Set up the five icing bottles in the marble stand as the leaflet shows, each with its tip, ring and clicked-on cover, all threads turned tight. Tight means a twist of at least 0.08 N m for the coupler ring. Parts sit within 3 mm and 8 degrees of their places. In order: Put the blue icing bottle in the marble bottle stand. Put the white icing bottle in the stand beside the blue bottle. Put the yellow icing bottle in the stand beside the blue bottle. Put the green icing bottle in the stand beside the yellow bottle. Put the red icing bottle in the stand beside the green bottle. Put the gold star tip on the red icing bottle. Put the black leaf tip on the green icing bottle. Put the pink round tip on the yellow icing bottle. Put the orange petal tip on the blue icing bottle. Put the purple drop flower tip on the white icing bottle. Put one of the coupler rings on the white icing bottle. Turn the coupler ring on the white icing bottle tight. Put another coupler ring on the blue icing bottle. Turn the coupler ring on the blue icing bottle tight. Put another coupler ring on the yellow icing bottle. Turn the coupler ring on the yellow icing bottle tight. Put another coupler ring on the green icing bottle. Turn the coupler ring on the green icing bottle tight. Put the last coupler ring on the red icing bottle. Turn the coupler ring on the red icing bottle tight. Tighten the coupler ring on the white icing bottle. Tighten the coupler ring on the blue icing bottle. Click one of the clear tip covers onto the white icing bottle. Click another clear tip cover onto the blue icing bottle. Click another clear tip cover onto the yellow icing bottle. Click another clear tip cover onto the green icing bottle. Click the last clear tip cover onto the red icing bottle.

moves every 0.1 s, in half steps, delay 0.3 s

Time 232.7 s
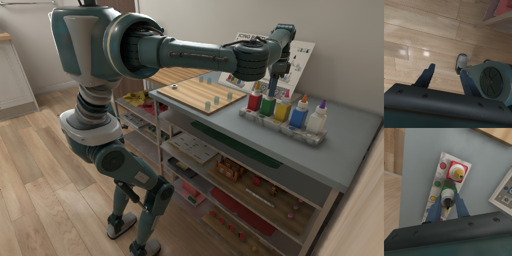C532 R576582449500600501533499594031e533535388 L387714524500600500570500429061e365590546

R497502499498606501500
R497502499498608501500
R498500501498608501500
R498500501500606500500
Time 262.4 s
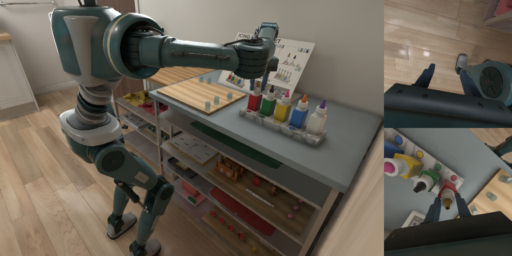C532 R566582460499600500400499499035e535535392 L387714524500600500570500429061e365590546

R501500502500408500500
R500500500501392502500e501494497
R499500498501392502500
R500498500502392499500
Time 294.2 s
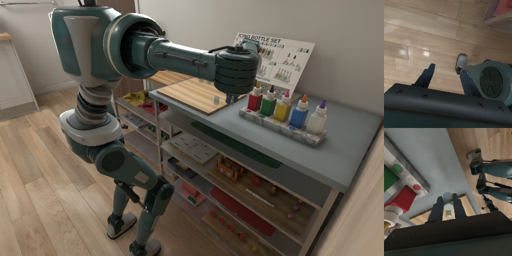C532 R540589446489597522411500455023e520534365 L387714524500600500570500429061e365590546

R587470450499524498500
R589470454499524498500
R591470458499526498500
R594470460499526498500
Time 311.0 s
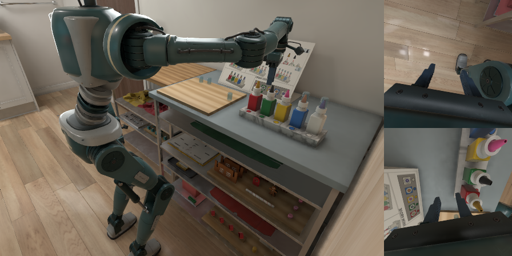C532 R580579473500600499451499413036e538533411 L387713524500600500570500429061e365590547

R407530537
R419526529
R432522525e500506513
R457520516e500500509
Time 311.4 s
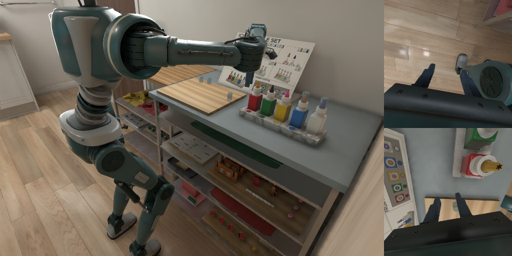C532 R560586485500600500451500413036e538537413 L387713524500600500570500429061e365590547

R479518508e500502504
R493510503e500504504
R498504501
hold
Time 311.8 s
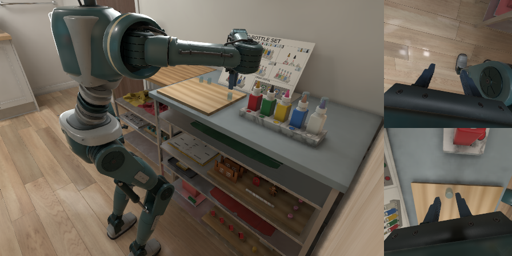C532 R546591490500600500451500413036e538539415 L387713524500600500570500429061e365590546

hold
hold
R500514500
R499528498
R499540498
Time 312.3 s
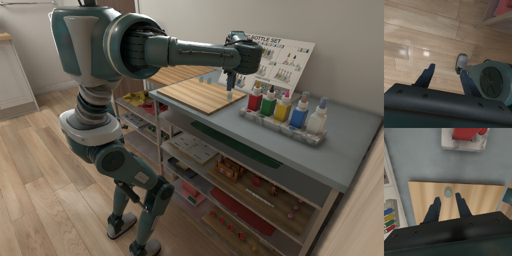C532 R545593490499600500451500413036e538539415 L387713524500600500570500429061e365590546

R499546498
R500538500
R500526500
R500512500
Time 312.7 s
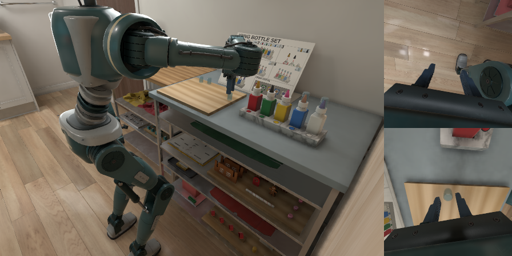C532 R545598490499600500451500413036e538542415 L387713524500600500570500429061e365590546

hold
hold
R500500500500502500477
hold
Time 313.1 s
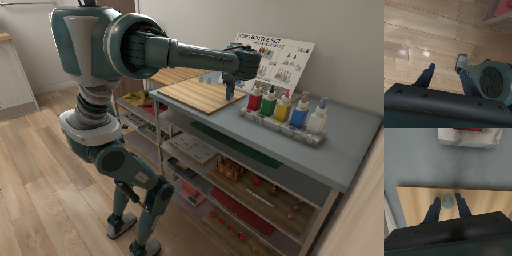C532 R545604490499600500451500413036e537544415 L387713524500600500570500429061e365590546

R500500500500500500500
hold
hold
hold
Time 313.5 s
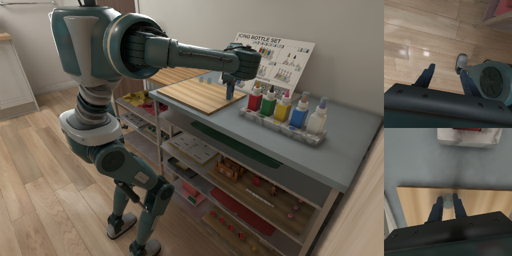C532 R545604490500600500450500413023e537544415 L387714524500600500570500429061e365590546

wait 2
R500486500
R504470498
R516460488
R534458478500502500500
R554454464
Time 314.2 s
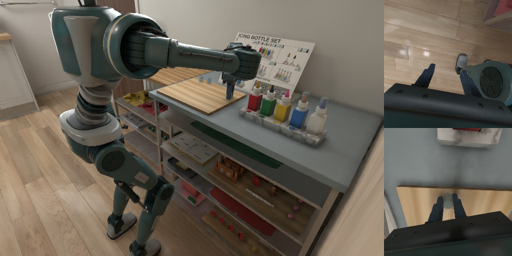C532 R545602490500600500451500413022e538543415 L387714524500600500570500429061e365590546

R567452453498504501500
R571452449
R572454446500504500500
R569454444
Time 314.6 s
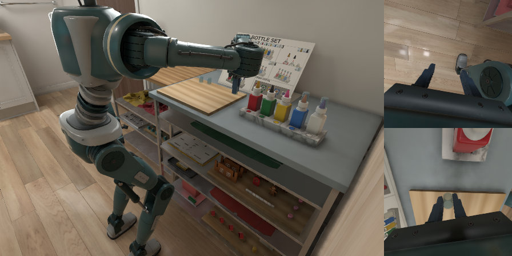C532 R552594485499600500450500413022e538540411 L387714524500600500570500429061e365590546

R567454440499504498500
R560454434
R554452431499502498500
R547452425500504500500
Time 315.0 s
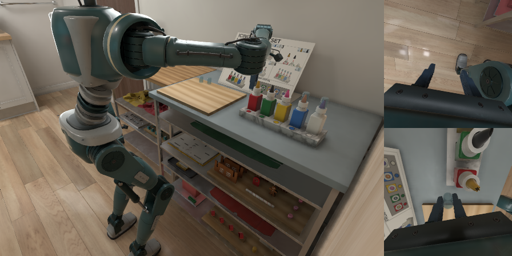C532 R567583473499600501448500415022e538536405 L387714524500600500570500429061e365590546

R540454421
R535458419498504501500
R531466424
R525482435499502498500
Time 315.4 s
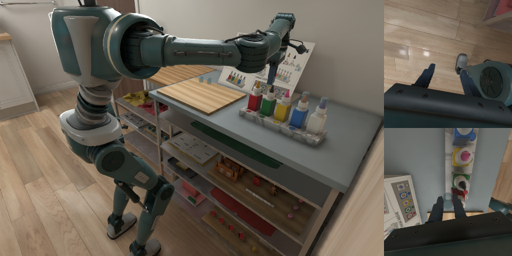C532 R579573458499600501445500416022e536532398 L387714524500600500570500429061e365590546

R518498449
R510512469
R503518488
R501512497
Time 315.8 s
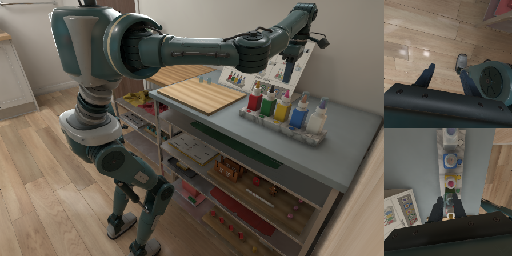C532 R586566442499600500444500417022e534530391 L387714524500600500570500429061e365590546

R500504500500502500500
hold
hold
hold
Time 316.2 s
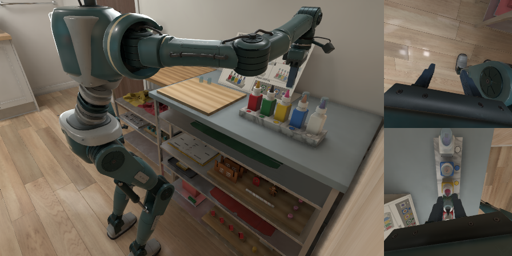C532 R587568437500600500444500417022e534531388 L387714524500600500570500429061e365590546

R499512503
R500524504
R499530503
R498530501
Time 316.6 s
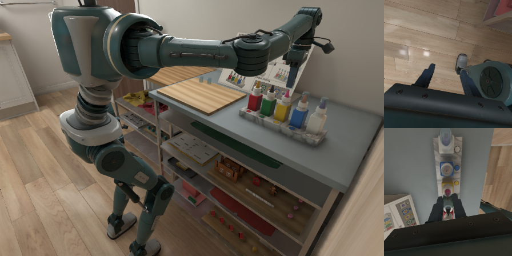C532 R587569437500600500443500418022e534531388 L387713524500600500570500429061e365590546

R500524500
R500520500e497500499
R500520500e499500498
R500518500e499500498
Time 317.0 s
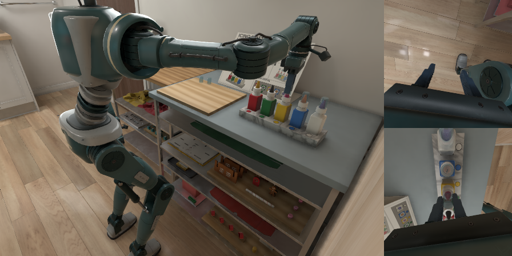C532 R587576438500600500443500418022e533533387 L387713524500600500570500429061e365590546

R500524500
R500528500
R500528500
R500526500
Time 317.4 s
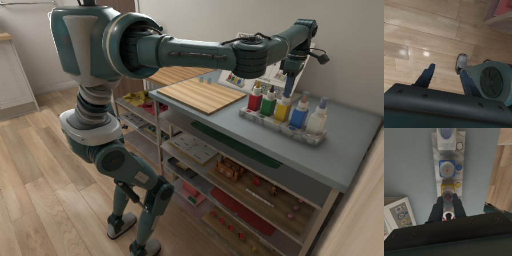C532 R587577438501600501443501418022e533533387 L387714524500600500570500429061e365590546

R500516500
R500504500
R502496499
R500492500
R500490500
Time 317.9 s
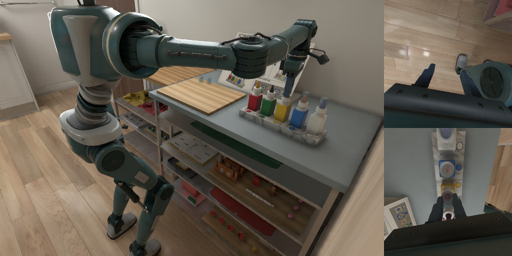C532 R587577438500600501443501418022e533533387 L387714524500600500570500429061e365590546

hold
hold
hold
hold
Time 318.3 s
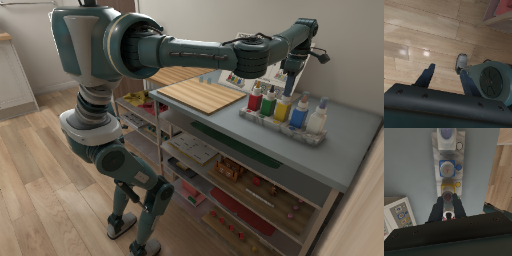C532 R587576438500600500443500418022e533533387 L387713524500600500570500429061e365590546

R500504500
R500508500
R500506500
R500502500500500500511
hold
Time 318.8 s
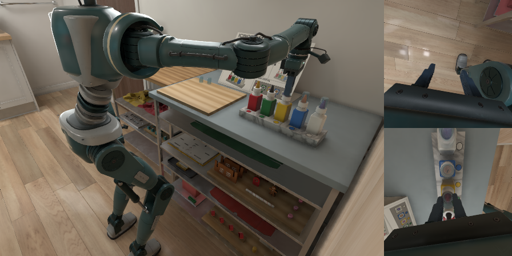C532 R587577438500600500443500418022e533533387 L387713524500600500570500429061e365590546

hold
hold
hold
hold
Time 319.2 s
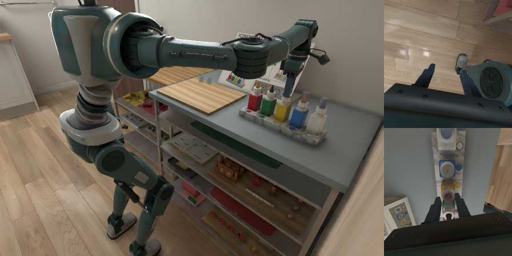C532 R587577438500600500443500418033e533533387 L387713524500600500570500429061e365590546

R500482500
R500464500
R499448503
R493442510
R480458533
R467480557
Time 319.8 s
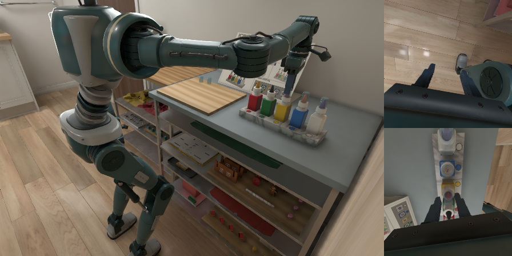C532 R587573438500600500443500418033e533532387 L387713524500600500570500429061e365590546

R455500578
R450514586
R448522591
R448526591
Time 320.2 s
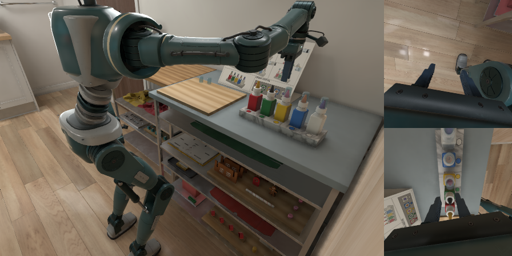C532 R583564445500600500443500418033e535530391 L387713524500600500570500429061e365590546

R446526592e508502549
R447526589e507502552
R447524589e505506557
R448526591e503508567
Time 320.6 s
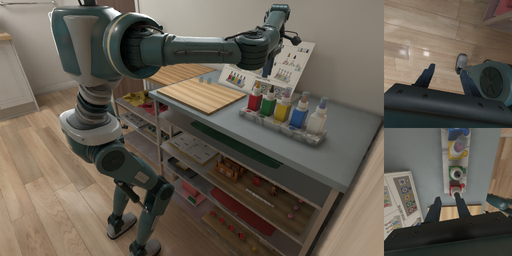C532 R572568465500600500443500418033e537531401 L387713524500600500570500429061e365590546

R449526588e500506571
R448526591
R446526592502502499500
R447526589
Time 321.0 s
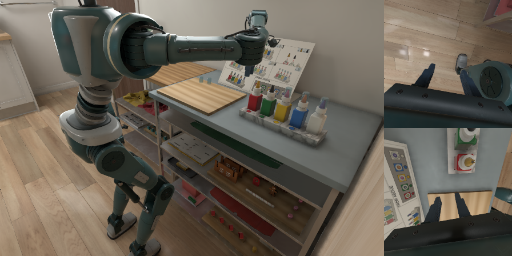C532 R560574485499600500443499418033e538532414 L387714524500600500570500429061e365590546

R447526589
R449526588
R448526591
R446526592
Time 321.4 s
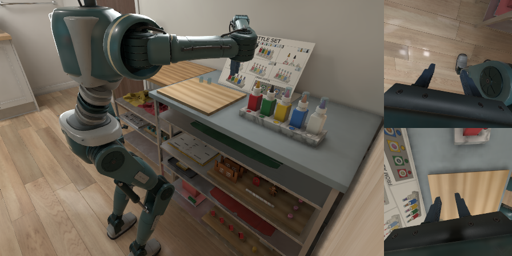C532 R546581507500600500442500419033e535534436 L387713524500600500570500429061e365590547

R449524588
R450524586
R457522573
R466520560
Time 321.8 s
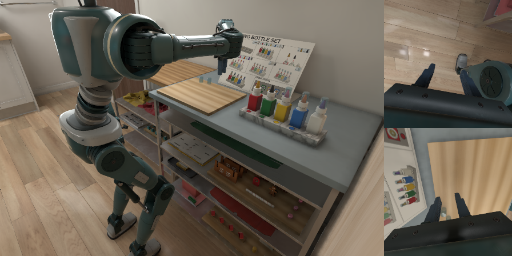C532 R535586528500600500442500419033e526537455 L387713524500600500570500429061e365591547

R480518538
R489516519
R496510506
R499504503
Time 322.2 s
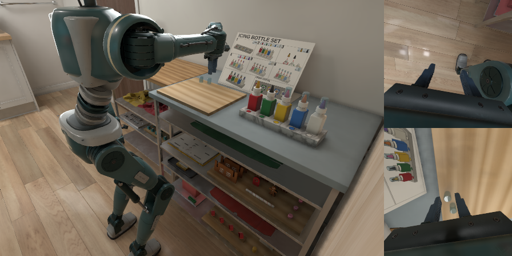C532 R526591543500600500442500418033e515538469 L387714524500600500570500429061e365591547

hold
hold
hold
R497512499
